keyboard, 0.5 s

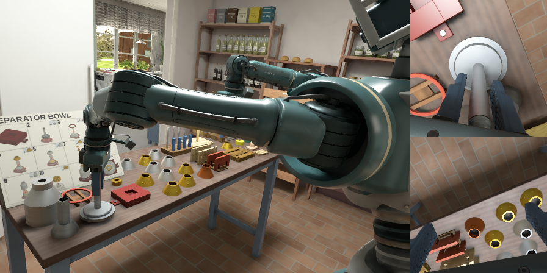R 106 214 880, 0 100 0, -79 0 -62, 110. L -266 380 676, -1 100 -1, 14 -1 -99, 30. Base. Camera 470, 3 28 96, 99 -10 0

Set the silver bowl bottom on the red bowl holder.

L> r1 x18
